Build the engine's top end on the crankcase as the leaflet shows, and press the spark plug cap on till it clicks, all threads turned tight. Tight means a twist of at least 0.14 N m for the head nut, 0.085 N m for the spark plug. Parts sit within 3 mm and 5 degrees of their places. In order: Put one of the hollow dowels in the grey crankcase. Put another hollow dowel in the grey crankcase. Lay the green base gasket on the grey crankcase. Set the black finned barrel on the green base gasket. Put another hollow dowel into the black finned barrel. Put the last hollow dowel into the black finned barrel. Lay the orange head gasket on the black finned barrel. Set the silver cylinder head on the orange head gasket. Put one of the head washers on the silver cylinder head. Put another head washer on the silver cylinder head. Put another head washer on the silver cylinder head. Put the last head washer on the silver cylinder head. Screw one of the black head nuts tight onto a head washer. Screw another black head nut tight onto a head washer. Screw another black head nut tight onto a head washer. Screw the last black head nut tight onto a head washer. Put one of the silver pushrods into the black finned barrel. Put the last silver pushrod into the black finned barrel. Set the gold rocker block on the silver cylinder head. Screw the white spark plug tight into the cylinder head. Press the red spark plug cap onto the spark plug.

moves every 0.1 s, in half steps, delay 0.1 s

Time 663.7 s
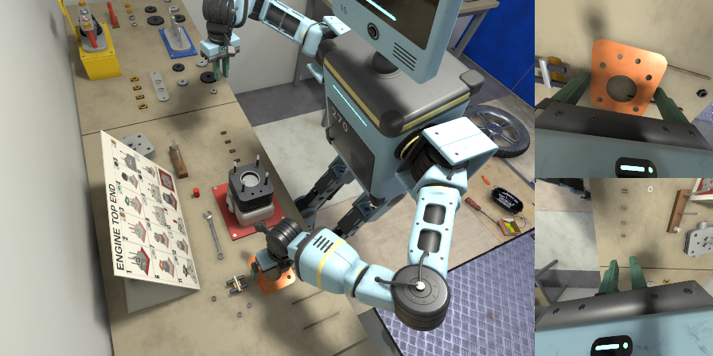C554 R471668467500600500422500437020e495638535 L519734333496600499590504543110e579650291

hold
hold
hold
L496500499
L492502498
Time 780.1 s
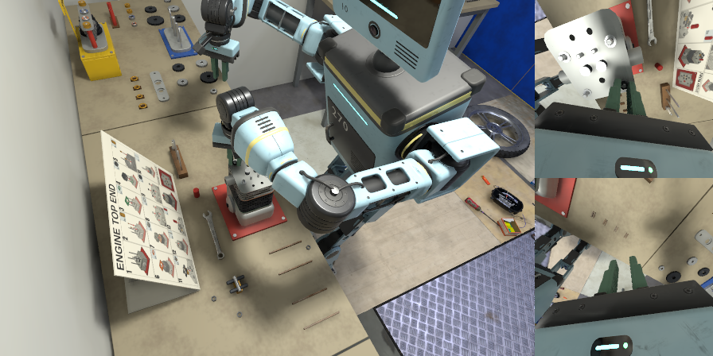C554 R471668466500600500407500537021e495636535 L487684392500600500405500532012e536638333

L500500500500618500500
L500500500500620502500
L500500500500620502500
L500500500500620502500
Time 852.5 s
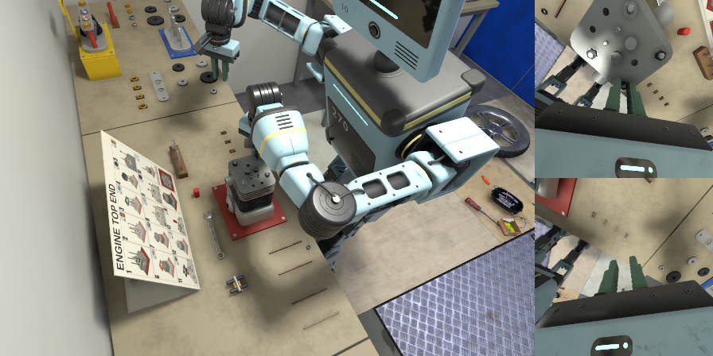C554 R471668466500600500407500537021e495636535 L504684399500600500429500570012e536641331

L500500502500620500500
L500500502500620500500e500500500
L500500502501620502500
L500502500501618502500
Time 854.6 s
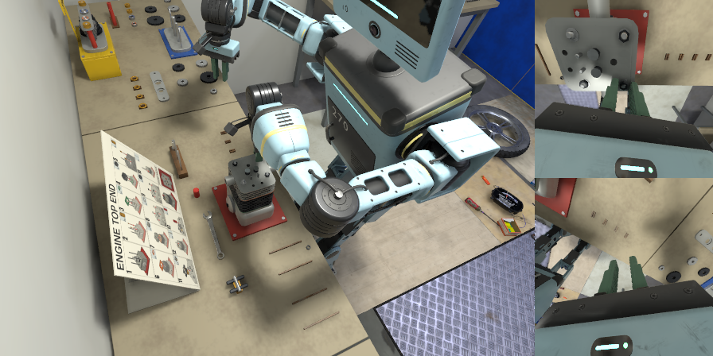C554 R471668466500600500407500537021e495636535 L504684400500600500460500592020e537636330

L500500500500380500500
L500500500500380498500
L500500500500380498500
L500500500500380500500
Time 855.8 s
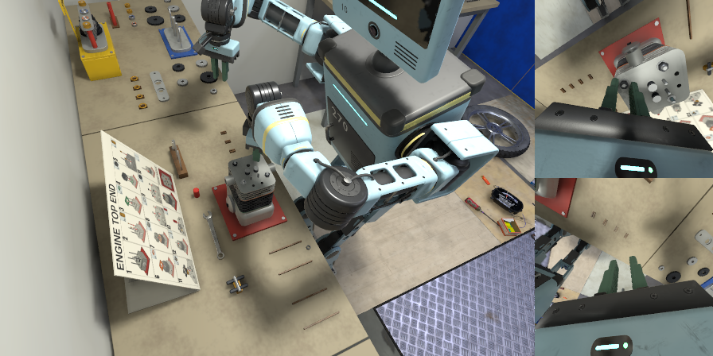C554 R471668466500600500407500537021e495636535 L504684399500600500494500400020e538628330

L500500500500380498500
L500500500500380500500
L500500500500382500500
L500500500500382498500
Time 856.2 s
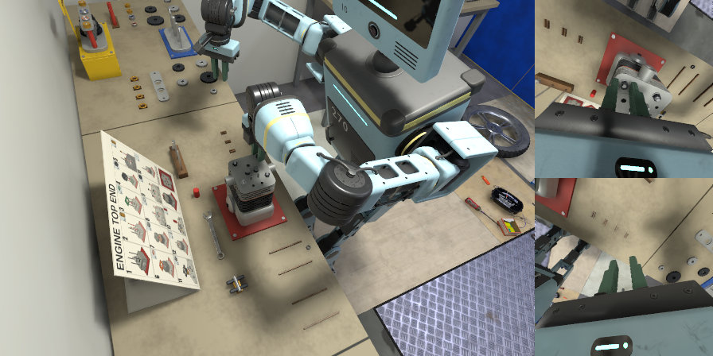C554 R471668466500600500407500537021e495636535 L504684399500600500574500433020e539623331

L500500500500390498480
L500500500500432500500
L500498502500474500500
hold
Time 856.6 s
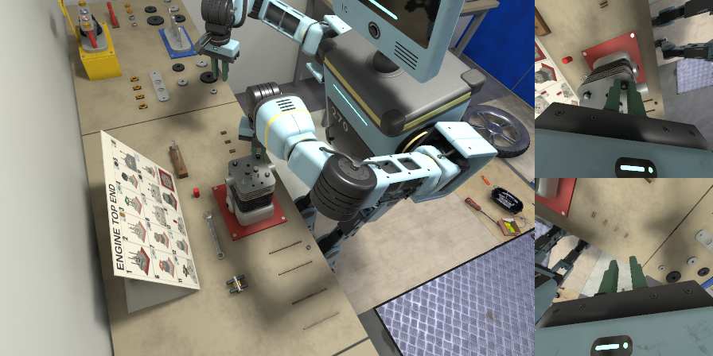C554 R471668466500600500407500537021e495636535 L504684399500600500599500488013e540621332

L500498502500508500500
L500498502500540500500e500500500
L500498502500578500500
L500498502500602502500
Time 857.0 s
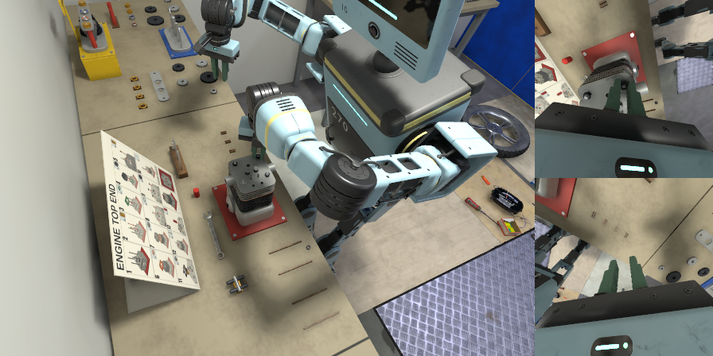C554 R471668465500600500407500537021e495637535 L504684399501600500598500479012e540621332

L500498502501614502500
L500498502502620500500
L500500502500620500500
L500500502500620500500
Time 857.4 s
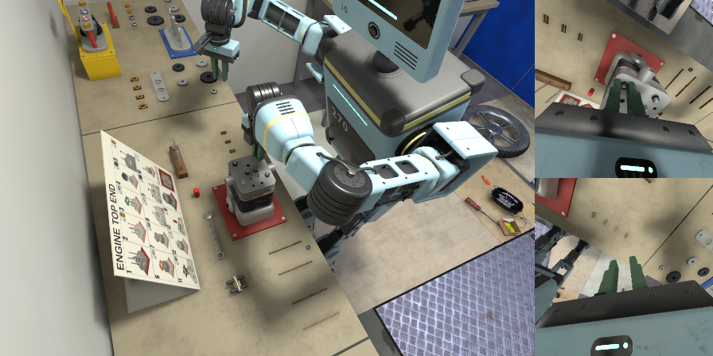C554 R471668465500600500407500537021e495636535 L504684399500600500542500409012e538626331

L500500502502620500500
L500500502502620500500e499514498
L500500502501622502500
L500500502501620502500
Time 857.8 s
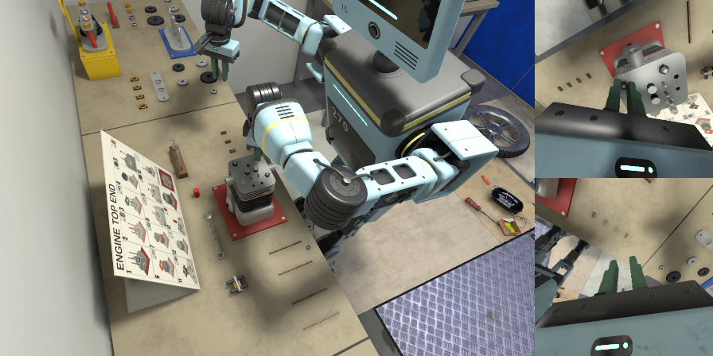C554 R471668466500600500407500537021e495636535 L504684399500600500456500410012e538630331

L500500502502620500500
L500500502500620500500
L500500500500620500500
L500500500502618500500
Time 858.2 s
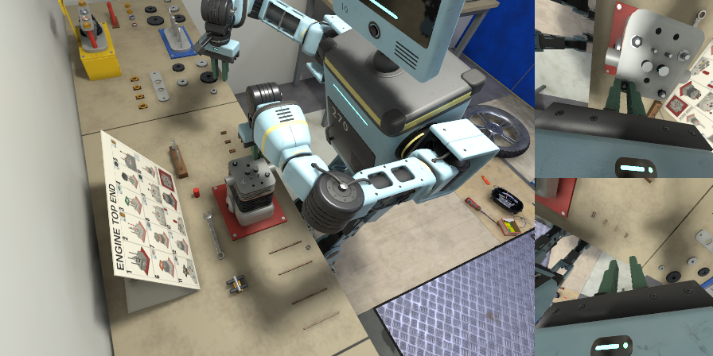C554 R471668466500600500407500537021e495636535 L504685399500600500402500478012e537634330

L500500500501620502500
L500500502500620502500e500504498
L500500502500620500500
L500500500500620500500
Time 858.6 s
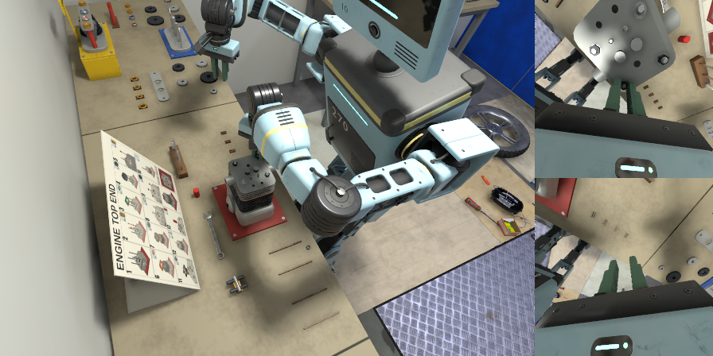C554 R471668465500600500407500537021e495636535 L504685399500600500422500562012e537636330

L500500500500620500500
L500500500500620500500
L500500500500618502500
L500500500500618502500
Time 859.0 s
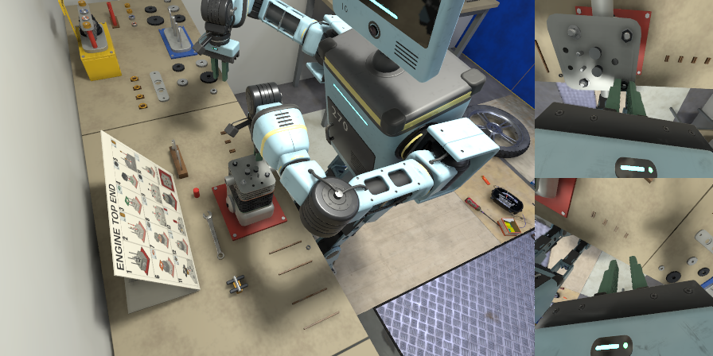C554 R471668466500600500407500537021e495636535 L504685399500600500499500600012e537638330

L500500500500610500500
L500500500500570500500
L500500500500526500500
hold
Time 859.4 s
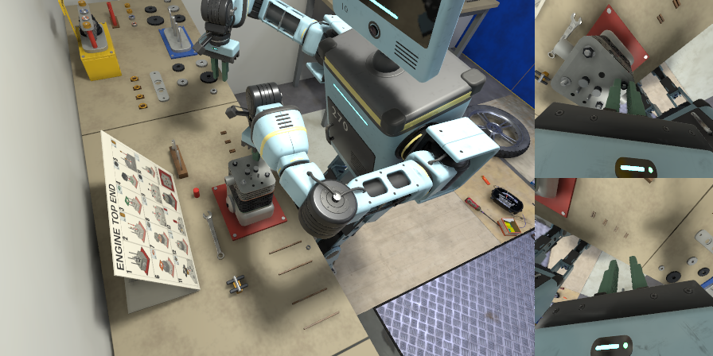C554 R471668466500600500407500537021e495636535 L504685399500600500558500581012e537640330

hold
L500500500500500500510
L500500500500500500508
hold
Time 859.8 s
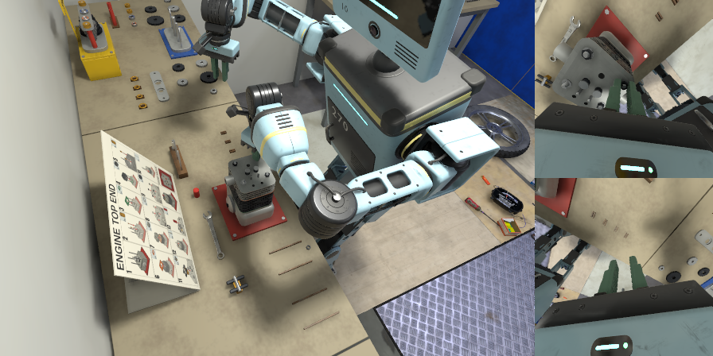C554 R471668466500600500407500537021e495636535 L504685399500600500559500581020e537640330

hold
L500500500500492500500
L500500500500460500500
L500500500500424500500
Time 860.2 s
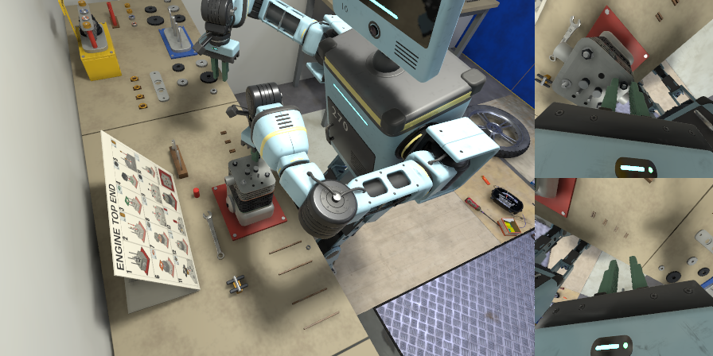C554 R471668466500600500407500537021e495636535 L504685399500600500554500584020e537639330

L500500500500398500500e502486499
L500500500500386498500
L500498500500382498500
L500500500500380500500
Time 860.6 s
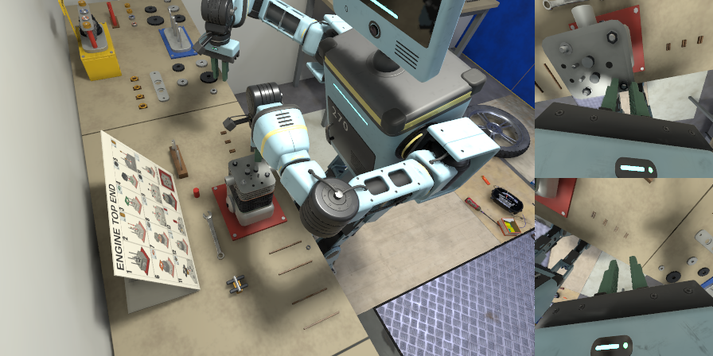C554 R471668466500600500407500537021e495636535 L504685399500600500492500600020e537637330

L500500500500380500500
L500500500500380500500
L500500500500380500500e502484500
L500500500500380500500
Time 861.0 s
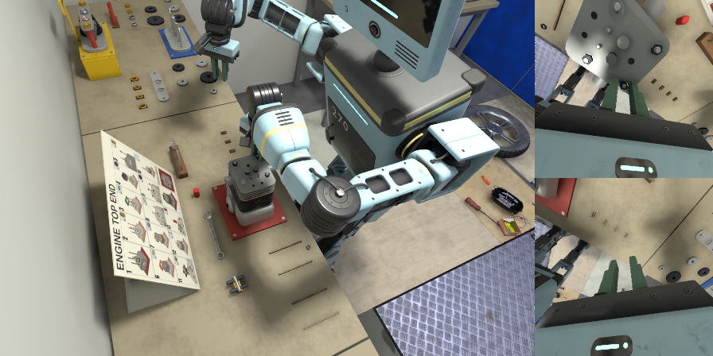C554 R471668466500600500407500537021e495636535 L504685399500600500411500547020e537635330

L500500500500382498500
L500500500500382498500
L500500500500380500500
L500500500500380500500e502480500
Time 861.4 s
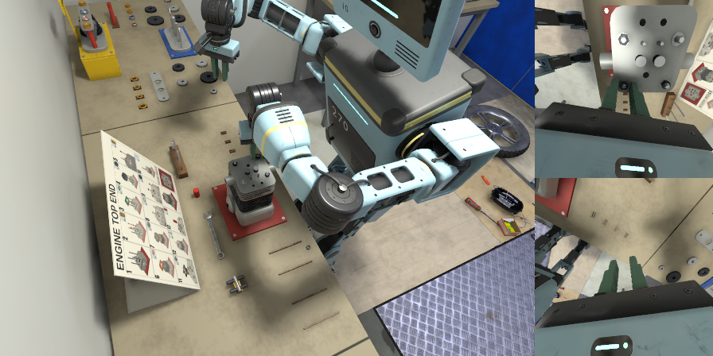C554 R471668466500600500407500537021e495636535 L504685399501600500404500472020e537633330

L500500500500380500500
L500498500500380500500
L500498502500382500500
L500500500500380498500
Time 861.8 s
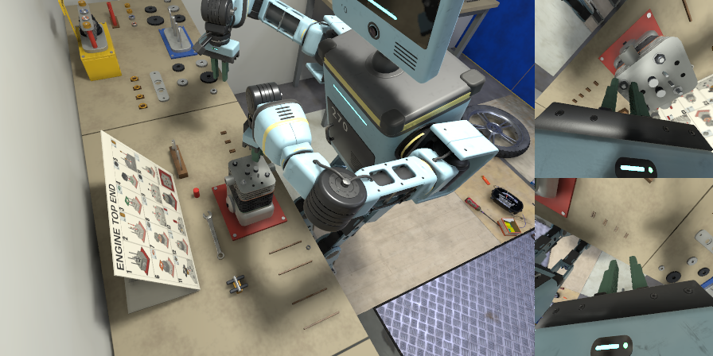C554 R471668466500600500407500537021e495637535 L504684399500600500472500404020e538629330

L500500500500380498500
L500500500500380500500
L500500500500380500500e505474505
L500500500500382500500
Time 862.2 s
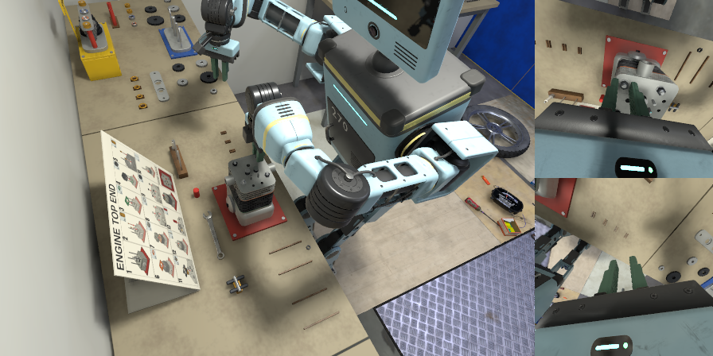C554 R471668466500600500407500537021e495636535 L504685399500600500557500418020e539625331

L500500500500382500500
L500502500500390498480
L500498500500430498500
hold
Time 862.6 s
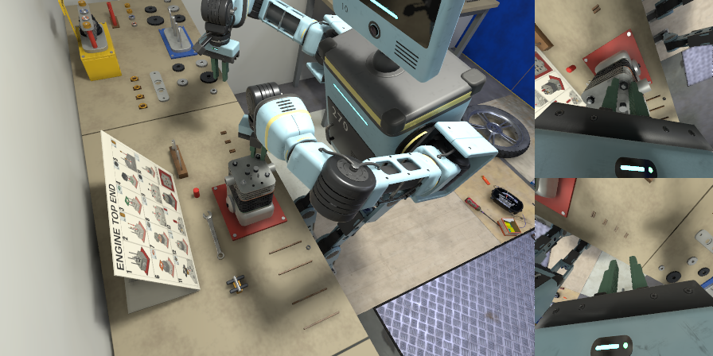C554 R471668466500600500407500537021e495636535 L504685399500600500599500486013e540621332

L498498501500496500500
L500498500500506500500
L500498500500540500500
L500500500500578500500
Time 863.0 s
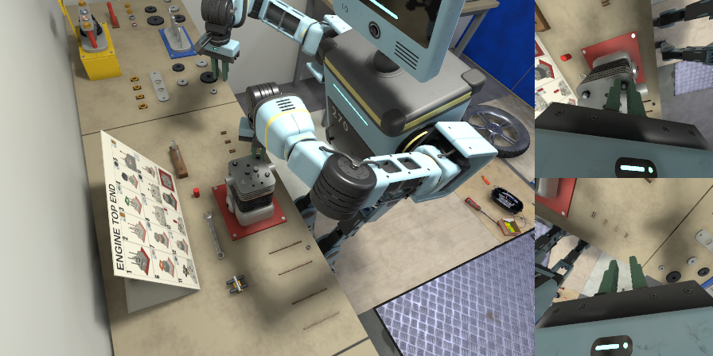C554 R471668466500600500407500537021e495636535 L504685399500600500599500489012e540621332

L500500500500602500500
L498500500500614502500
L498500500501618502500
L498500500502620500500
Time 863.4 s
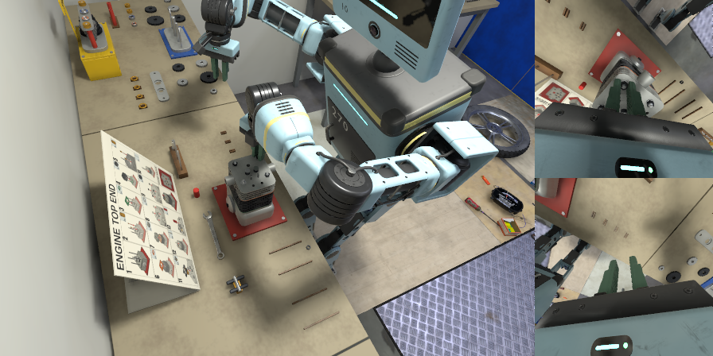C554 R471668466500600500407500537021e495636535 L504685399500600500561499420012e539626331

L498500500500620500500e499510498
L498500500500620502500
L498500501501620502500
L498500500501620502500
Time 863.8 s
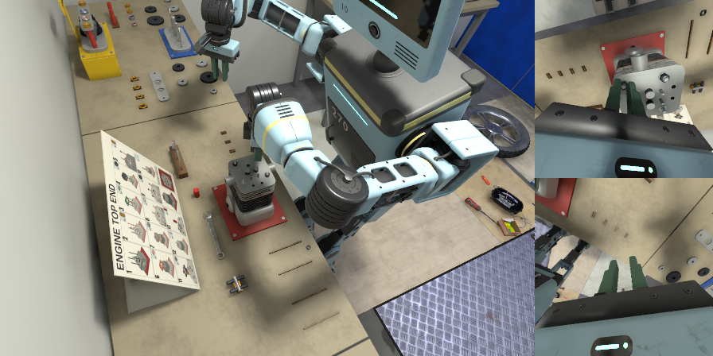C554 R471668466500600500407500537021e495636535 L504685399501600500476500403012e538629331

L498500500501620502500
L498500500500620502500
L498500501500618502500
L500500502500620500500
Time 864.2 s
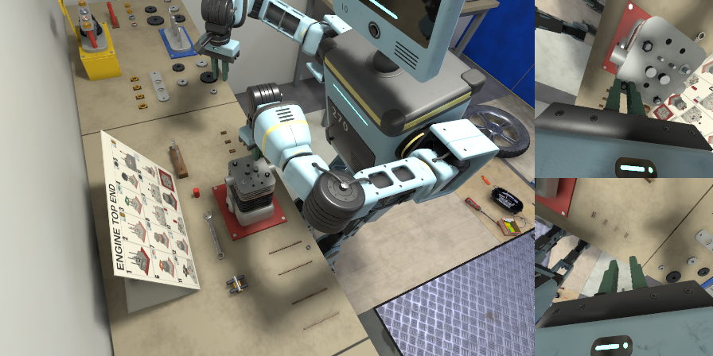C554 R471668466500600500407500537021e495636535 L504685399500600500410500457012e537633330

L500500502500620500500
L500500500500620500500
L500500500502620500500e500506498
L500500500502620500500
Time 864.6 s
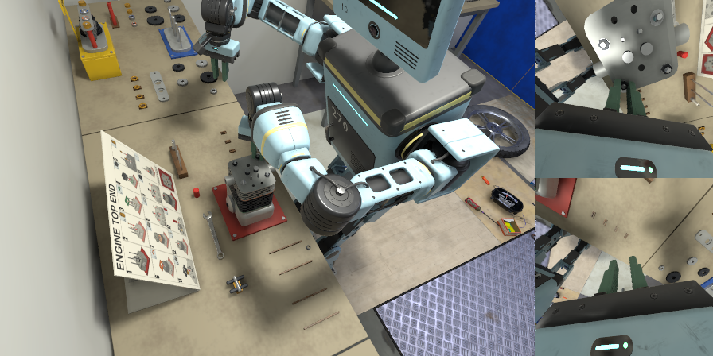C554 R471668466500600500407500537021e495636535 L504685399500600500410500543012e537636330

L500500500500620502500
L500500500500620502500
L500500500500620500500
L500500500500618500500
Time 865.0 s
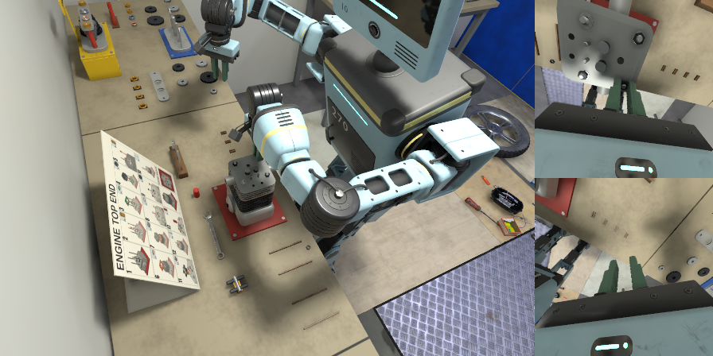C554 R471668466500600500407500537021e495636535 L504685399500600500477500597012e537638330

L500500500500618500500
L500500500500610500500
L500500500500570500500
hold
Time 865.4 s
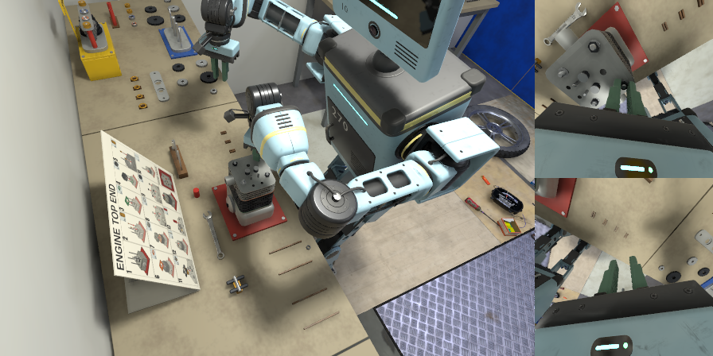C554 R471668466500600500407500537021e495636535 L504685399501600500555500584012e536640331

hold
hold
L500500500500500500510
L500500500500500500508
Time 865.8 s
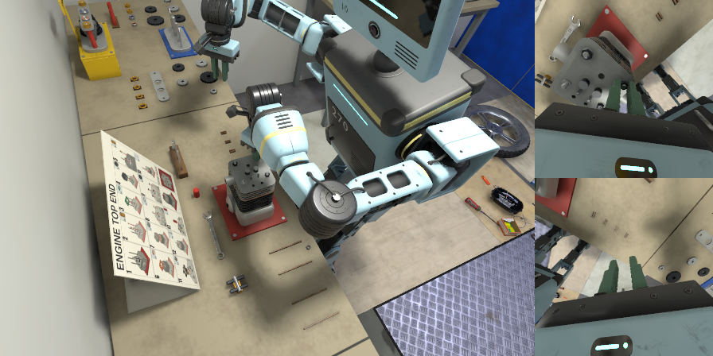C554 R471668466500600500407500537021e495636535 L504685399501600500558500581012e536640331

hold
hold
L500500500500478500500
L500500500500440500500
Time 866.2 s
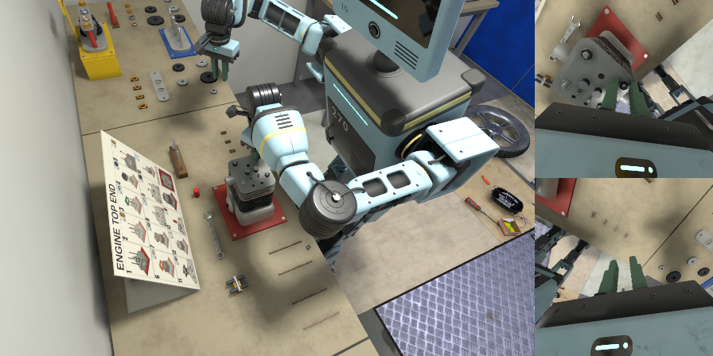C554 R471668466500600500407500537021e495636535 L504685399501600500557500582020e536640331

L500500500500410500500e502488499
L500500500500392500500
L500500500500382500500
L500500500500380498500
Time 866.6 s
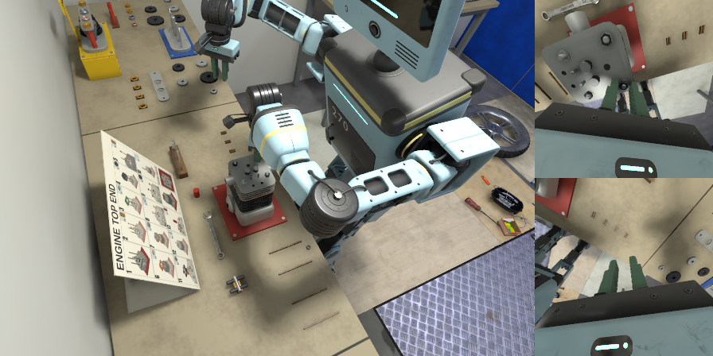C554 R471668466500600500407500537021e495636535 L504685399500600500492500600020e537638330

L500498500500380500500
L500500500500380500500
L500500500500380500500e502484499
L500500500500380500500
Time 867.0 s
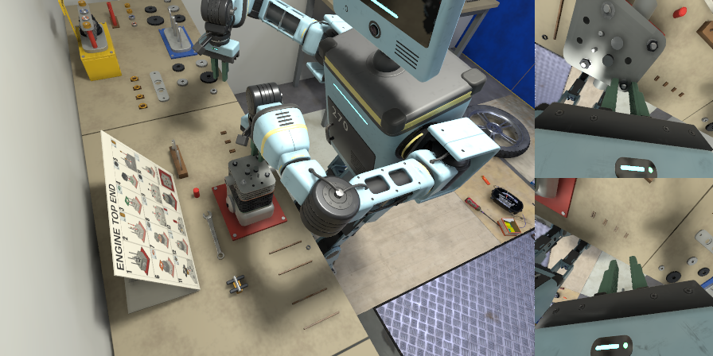C554 R471668466500600500407500537021e495636535 L504685399500600500417500556020e537635330

L500500500500382500500
L500500500500380498500
L500500500500380498500
L500500500500380500500
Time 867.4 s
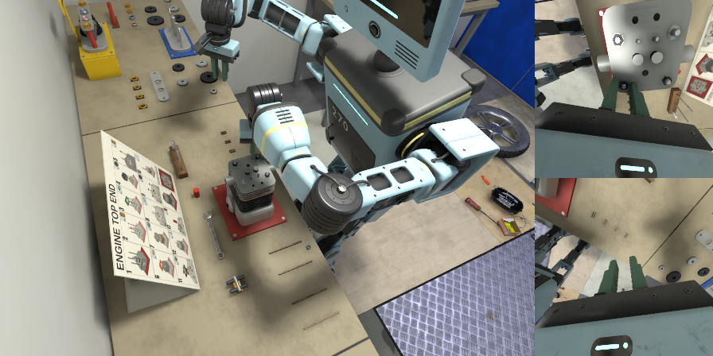C554 R471668466500600500407500537021e495636535 L504685399500600500402500482020e537634330

L500500500500382500500e501480502
L500500500500380500500
L500498500500380500500
L500498500500380500500
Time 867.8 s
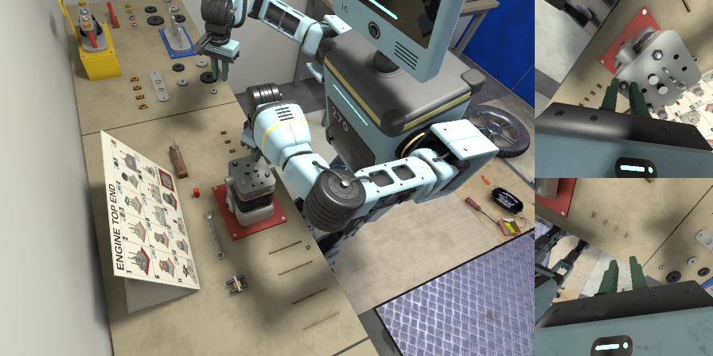C554 R471668466500600500407500537021e495636535 L504685399500600500462500407020e538630330

L500500500500380500500
L500500500500382498500
L500500502500380498500e503478505
L500500502500380500500
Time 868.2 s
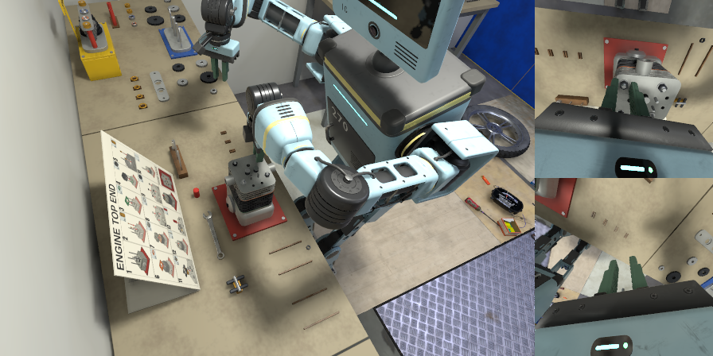C554 R471668466500600500407500537021e495637535 L504685399500600500548500412020e539626331

L500500500500382500500
L500500500500382498500
L500500500500408498480
L500500500500454500500
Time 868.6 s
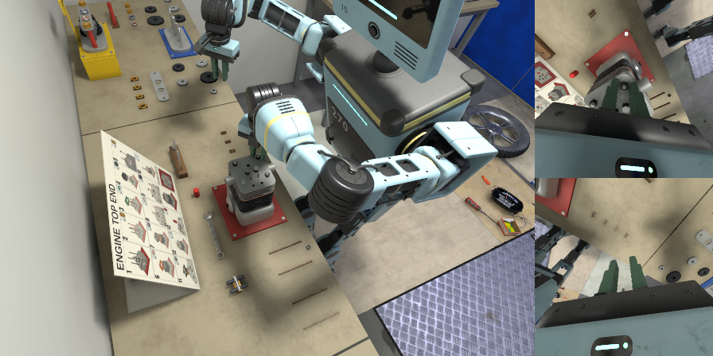C554 R471668466500600500407500537021e495637535 L504685399500600500596500471020e539623331

hold
hold
L498500500500522500500
L498500500500560500500
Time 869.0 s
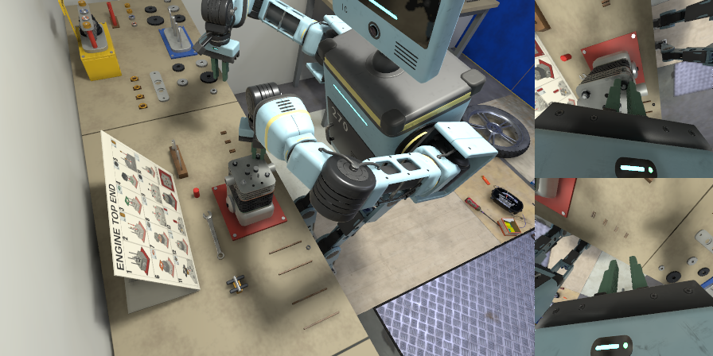C554 R471668466500600500407500537021e495637535 L504685399500600500599500489012e539622332

L498500500500592502500
L498500500500610502500
L498500500500618502500
L498500500500620502500
